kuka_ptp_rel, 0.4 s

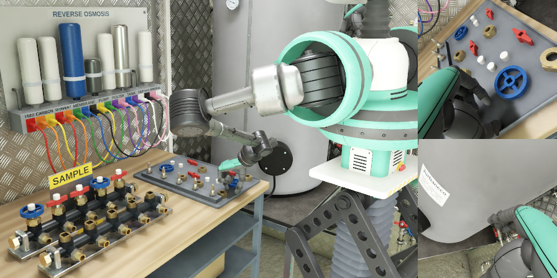R joints 66 118 -15 137 106 -94 58, 265 -355 486, -1 0 -100, 88 -48 -1, 96, tips 15 -12 123, 21 106 124, 4 106 125, -13 107 122, -28 104 102. L joints 74 31 -115 111 19 -77 111, 405 55 20, 5 1 -100, -99 -12 -5, 14, tips 15 -26 124, 15 -66 126, 6 -44 74, -10 -40 66, -21 -39 60. Torso joints 334. Base. Camera -415 908 597, 70 -64 -32, -67 -74 1

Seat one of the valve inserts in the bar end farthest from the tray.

L: PTP_REL {A1 -0.71, A2 -0.09, A3 -0.12, A4 1.53, A5 -0.84, A6 -1.70, A7 0.84}
L: GRIP(21.5)
